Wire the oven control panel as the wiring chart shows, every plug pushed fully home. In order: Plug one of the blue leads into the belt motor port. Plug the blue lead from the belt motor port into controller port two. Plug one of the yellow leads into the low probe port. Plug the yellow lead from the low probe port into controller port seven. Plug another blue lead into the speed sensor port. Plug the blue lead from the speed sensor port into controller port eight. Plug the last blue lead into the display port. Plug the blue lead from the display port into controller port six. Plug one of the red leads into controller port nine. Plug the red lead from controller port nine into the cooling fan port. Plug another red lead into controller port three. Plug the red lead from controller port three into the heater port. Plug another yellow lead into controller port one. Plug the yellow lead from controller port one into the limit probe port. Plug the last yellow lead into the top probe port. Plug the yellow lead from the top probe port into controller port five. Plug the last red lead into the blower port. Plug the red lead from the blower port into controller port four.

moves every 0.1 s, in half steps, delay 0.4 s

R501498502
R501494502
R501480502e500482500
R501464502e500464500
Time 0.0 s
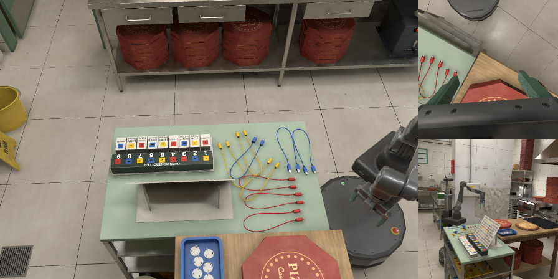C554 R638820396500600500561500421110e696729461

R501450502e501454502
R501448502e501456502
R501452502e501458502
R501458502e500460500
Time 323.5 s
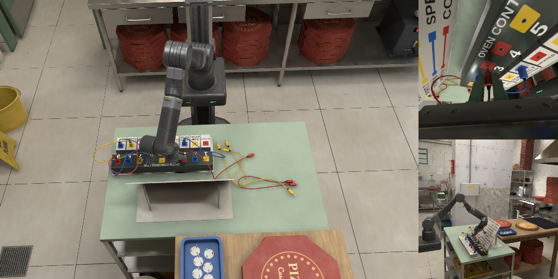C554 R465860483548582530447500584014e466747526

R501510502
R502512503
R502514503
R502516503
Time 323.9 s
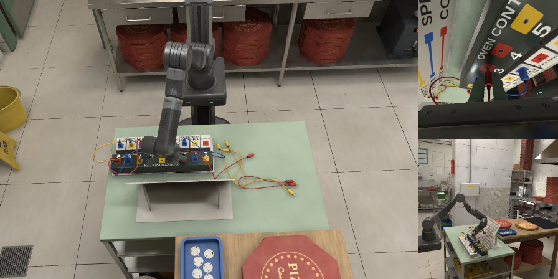C554 R466862483548582531446500584014e466747525

R502520503
R502522503
R502520503
R501498502
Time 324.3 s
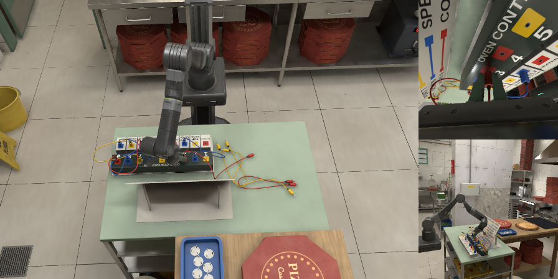C554 R466863483548582530447500585014e466748525

R502498503
hold
hold
hold
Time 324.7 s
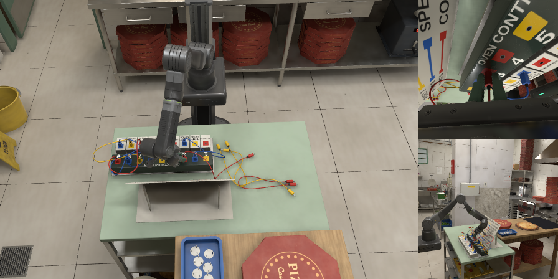C554 R466864483549581531446500584014e465750523

hold
R502500503500500500511
hold
hold
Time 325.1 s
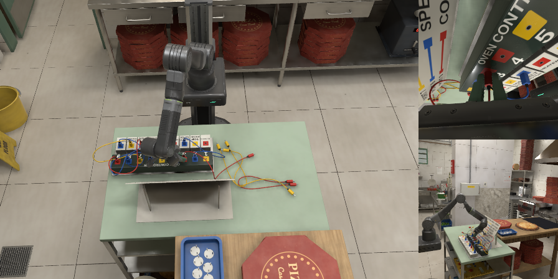C554 R466864483548582530447500585014e466749524

hold
R497490499498500501500
R489470493492502502500
R480448486488504502500
R477428483484504504500
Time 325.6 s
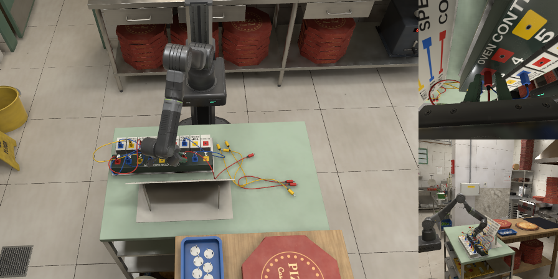C554 R466864483548582530447500585025e466749524

R477414483482504505500
R480398486482506505500
R487386489489516509500
R494376494505534513500
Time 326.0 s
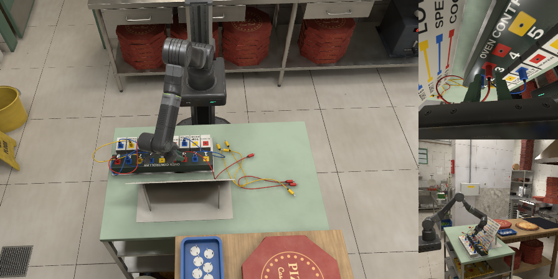C554 R463857481547585524448505585025e465745528

R503370501519552517500
R515372506526562517500
R533378509529564518500
R557388511530564517500
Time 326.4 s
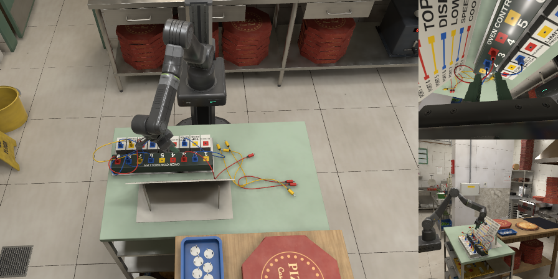C554 R459834478544589512456510589025e467733541

R581404514532562516500
R605428514532560516500
R619454515535558517500
R626476516537556516500
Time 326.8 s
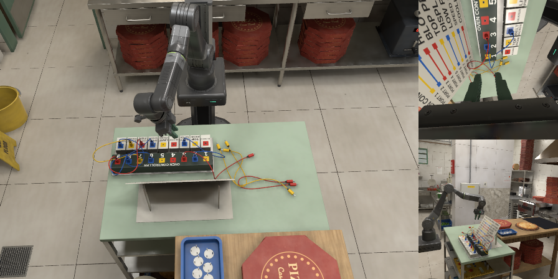C554 R463807478536592511500488599025e473724553

R629500517538554515500
R627520518541554516500
R622538521541556516500
R614558523541556516500
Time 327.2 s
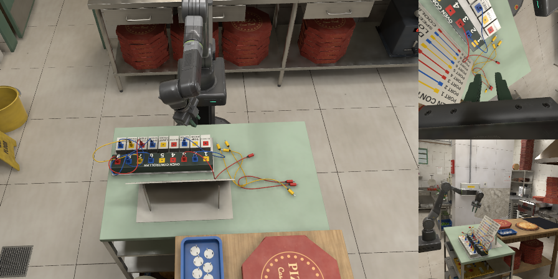C554 R486793481531593519544468584025e482720560

R602574525542556518500
R585588525543556515500
R569596525542558513500
R555600524544560512500
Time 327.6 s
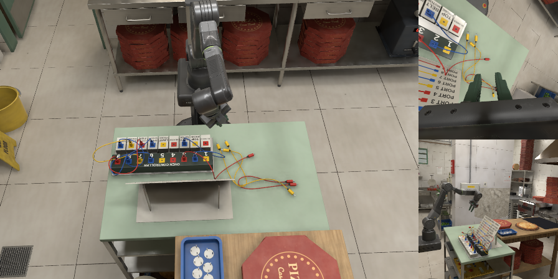C554 R513799484531589534576456547025e492722556

R545602523543560510500
R535602521542560509500
R528600521538560506500
R523598517535560505500
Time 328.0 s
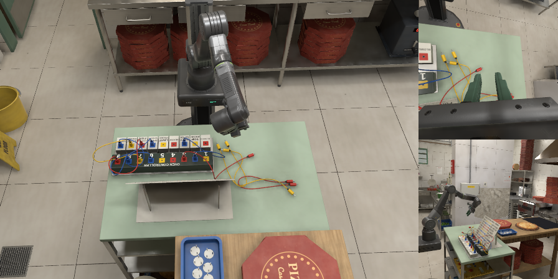C554 R531818489538580547591459497025e500729547

R518592515532558505500
R514584513530552504500
R510576510527548503500
R508568507523544503500
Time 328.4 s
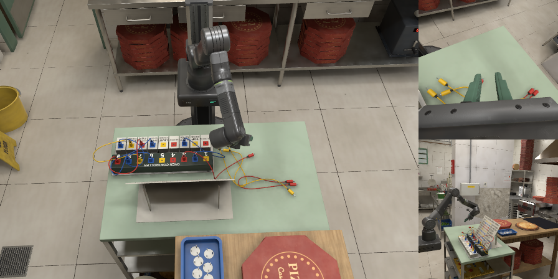C554 R539843493557566548578475442025e501739534

R506562506518536504500
R501556506514524504500
R500544504511514503500
R499522503
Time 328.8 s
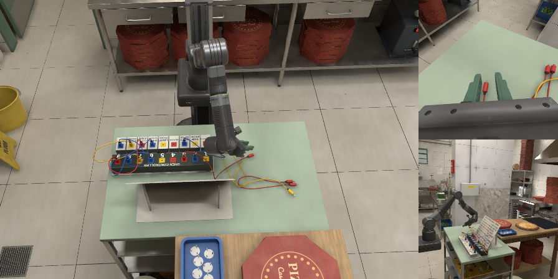C554 R542858495570559539555490417025e500745527

hold
hold
hold
hold
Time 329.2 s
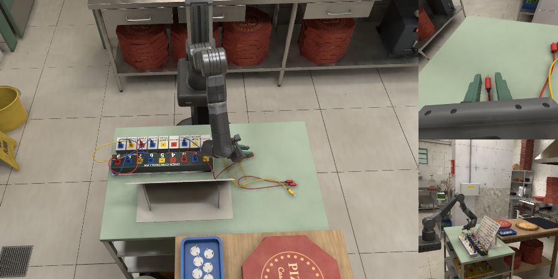C554 R543869496575557533541500409025e499752521

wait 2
R503510505
R508522509
R509532511
R508534509
R504532507
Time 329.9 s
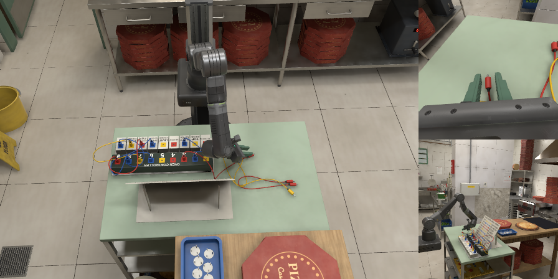C554 R543869496575557533541500409025e500752521

R502526503
R499518503
R501510502
R498504501
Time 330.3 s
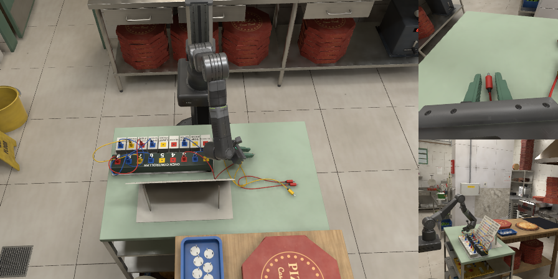C554 R545875498575557534541500409025e501756518

R498502501
R498500501500502500475
hold
hold
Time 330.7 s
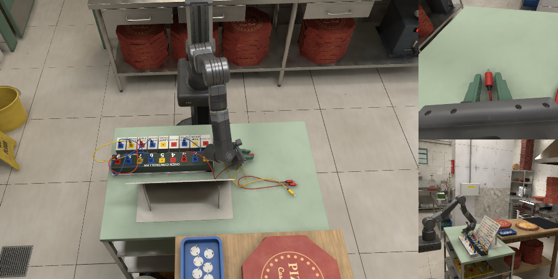C554 R545880498575557533541500409025e502759516

hold
hold
hold
hold
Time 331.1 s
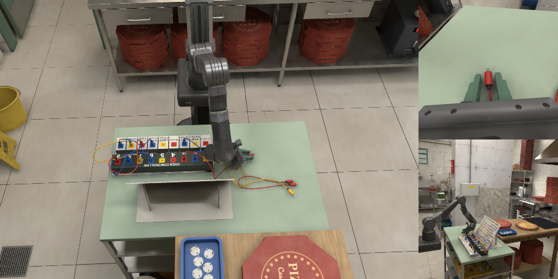C554 R545880498575557533540500408025e502760516

hold
R499474503497500499500
R499448503493498499500
R495428503488496500500
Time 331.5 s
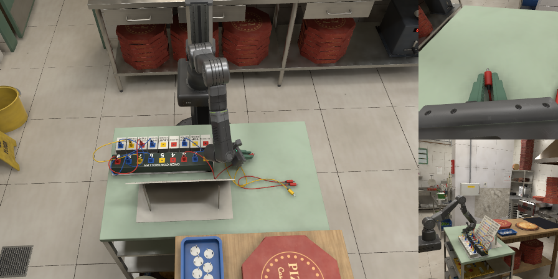C554 R545880498575557533540500408014e502760516

R493420504485492502500
R486408508477478508500
R476400514469462518500
R465394520463454523500
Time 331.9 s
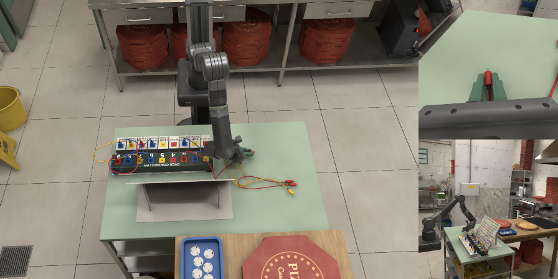C554 R545873498575558531541497409014e501755519

R453392527459452525500
R437398535458454524500
R422410542459458521500
R407430550463460516500
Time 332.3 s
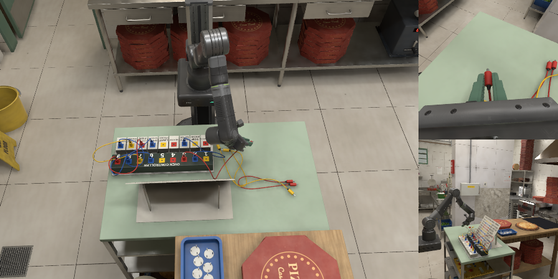C554 R541853500563571533558485420013e501738534

R396450556466462513500
R389472560469466506500
R387486560469470502500
R385500553469474497500
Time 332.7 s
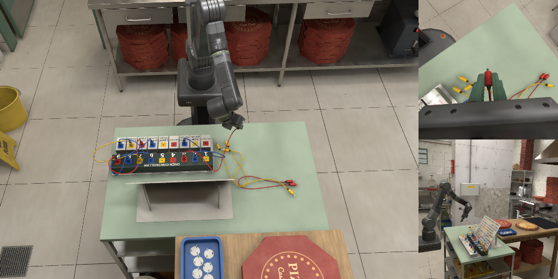C554 R527833507540588525583476450013e497721560

R384510547465480495500
R383520536459486493500
R383526525455490493500
R387534504452494497500
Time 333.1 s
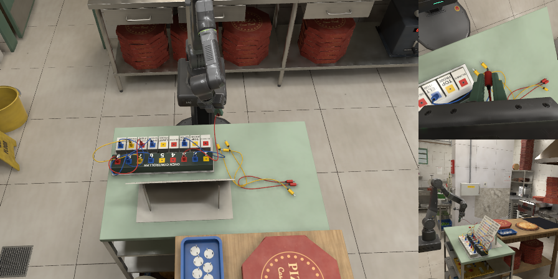C554 R504827520533594511592470477013e488713582

R393540482453496502500
R406546464453496510500
R418550452454494517500
R437554450461490520500
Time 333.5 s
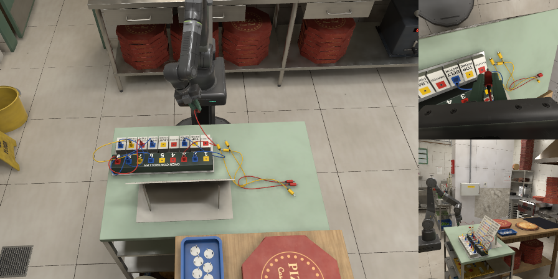C554 R479832527539591486592461497014e482711594

R450558452467488523500
R464558461475488525500
R473556469483490526500
R482554480489490525500
